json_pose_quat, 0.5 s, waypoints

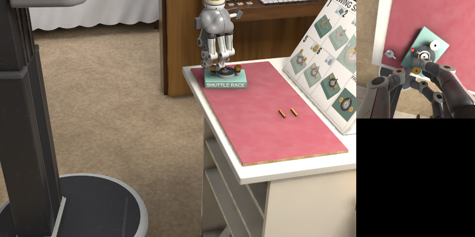R 523 0 80, 0 0 -100, 46 -89 0, 28, tips 0 -25 176, 30 -4 167, 0 27 178, -30 -4 167. Base. Camera 386 -1414 717, 2 86 -51, 100 -2 -1
{"arm": {"position": [0.523, 0.000, 0.080], "rotation": [0.001, -0.972, -0.235, -0.001], "gripper": 0.028, "thumb": [0.000, -0.025, 0.176], "index": [0.030, -0.004, 0.167], "middle": [0.000, 0.027, 0.178], "ring": [-0.030, -0.004, 0.167]}, "base": [0.000, 0.000, 0.000]}

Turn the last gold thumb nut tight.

{"arm": {"position": [0.523, 0.000, 0.077], "rotation": [0.000, -0.923, -0.385, 0.000], "gripper": 0.029, "thumb": [0.000, -0.025, 0.175], "index": [0.030, -0.003, 0.168], "ring": [-0.030, -0.003, 0.167]}}
